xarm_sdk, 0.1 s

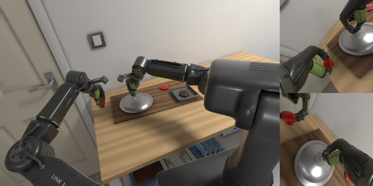R 624 102 72, 0 -3 -100, 94 35 -1, 0, tips 15 42 124, 24 51 125, 6 51 125, -10 40 62, -21 40 55. L 598 283 92, 0 0 -100, -97 25 0, 32, tips 15 -22 124, 24 -69 125, 6 -69 125, -10 -43 56, -22 -42 51. Base. Camera -75 172 531, 83 -12 -55, -23 -96 -14
right.set_servo_cartesian([624.0, 101.8, 72.4, -179.6, 1.7, 110.4])
right.set_gripper_position(0)
right.move_thumb(15.0, 42.3, 123.7)
right.move_index(24.0, 50.8, 125.3)
right.move_middle(6.1, 51.3, 124.7)
right.move_ring(-9.6, 40.2, 61.6)
right.move_little(-20.8, 39.7, 55.2)
left.set_servo_cartesian([598.2, 283.3, 91.9, -179.7, -0.1, -104.6])
left.set_gripper_position(281)
left.move_thumb(15.2, -22.0, 124.4)
left.move_index(24.2, -69.0, 125.1)
left.move_middle(6.5, -68.6, 125.2)
left.move_ring(-9.8, -42.5, 56.1)
left.move_little(-22.2, -42.0, 50.8)
base.move(0.0, 0.0, 0.0)

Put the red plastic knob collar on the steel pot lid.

right.set_servo_cartesian([627.9, 91.1, 72.2, -179.6, 1.7, 110.4])
right.set_gripper_position(202)
right.move_thumb(15.0, 19.3, 125.7)
right.move_index(26.0, 71.8, 127.3)
right.move_middle(6.1, 71.3, 126.7)
right.move_ring(-9.6, 40.2, 63.6)
right.move_little(-20.8, 39.7, 57.2)
left.set_servo_cartesian([598.2, 283.2, 92.0, -179.8, -0.1, -104.6])
left.set_gripper_position(149)
left.move_thumb(16.7, -40.0, 120.4)
left.move_index(22.7, -59.9, 122.6)
left.move_middle(6.0, -61.5, 123.2)
left.move_ring(-9.9, -42.0, 56.7)
left.move_little(-21.7, -41.6, 50.8)
